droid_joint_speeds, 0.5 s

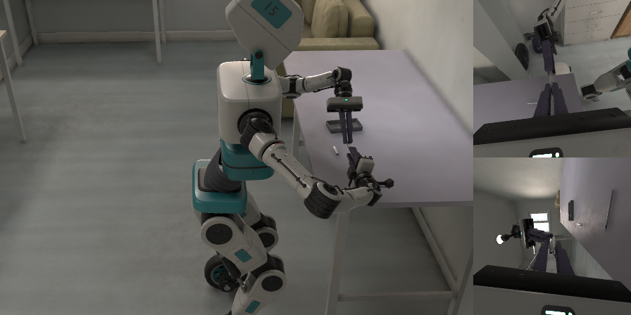R joints 67 59 -97 100 5 48 159, 419 -55 169, 1 100 -1, -19 0 -98, 18. L joints 52 36 -42 112 -90 81 -28, 420 16 181, 0 -71 -70, -100 0 0, 8. Torso joints 291. Base. Camera -108 -1728 1244, 5 84 -54, 100 -6 0

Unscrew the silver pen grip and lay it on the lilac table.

[-0.01, 0.00, 0.01, 0.00, 0.00, 0.00, -0.02, 1.00, 0.00, 0.00, 0.00, 0.00, 0.00, 0.00, 0.00, 1.00, 0.000, 0.000, 0.000, 0.000]
